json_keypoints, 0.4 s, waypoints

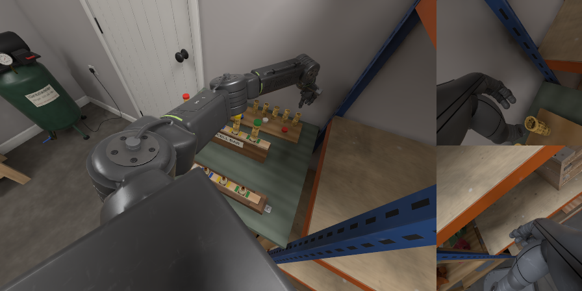R 264 -330 105, -14 87 -48, 76 -21 -62, 81, tips 13 -10 103, 18 89 104, 3 90 105, -11 90 102, -24 88 86. L 729 296 141, -1 0 -100, -100 6 1, 32, tips 12 -17 105, 20 -62 105, 6 -62 106, -8 -34 55, -18 -32 50. Base. Head 53 53. Camera 97 59 594, 36 49 -80, 80 -60 0
{"right": {"points": [280.8, -433.9, 161.9, 225.5, -319.1, 135.5, 301.8, -340.7, 73.6], "thumb": [12.5, -10.4, 103.3], "index": [17.7, 89.0, 104.3], "middle": [3.3, 89.6, 105.3], "ring": [-10.5, 89.9, 102.2], "little": [-23.7, 87.9, 85.8]}, "left": {"points": [729.7, 295.8, 260.5, 702.9, 297.2, 140.7, 755.1, 293.9, 140.4], "thumb": [12.5, -16.8, 104.6], "index": [20.3, -61.5, 105.2], "middle": [5.7, -61.8, 105.7], "ring": [-8.4, -34.0, 55.2], "little": [-18.1, -32.3, 49.7]}, "base": [0.0, 0.0, 0.000], "head": [0.932, 0.920]}

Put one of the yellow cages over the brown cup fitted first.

{"right": {"points": [281.0, -434.1, 161.6, 225.7, -319.3, 135.5, 301.9, -340.7, 73.5]}, "left": {"points": [729.4, 298.6, 191.2, 703.0, 299.4, 71.2, 755.4, 297.1, 71.2], "thumb": [12.7, -17.2, 104.5], "index": [20.3, -61.6, 105.2], "middle": [5.6, -61.8, 105.7], "ring": [-8.5, -34.0, 54.9], "little": [-17.8, -32.4, 49.2]}, "base": [0.0, 0.1, 0.000]}
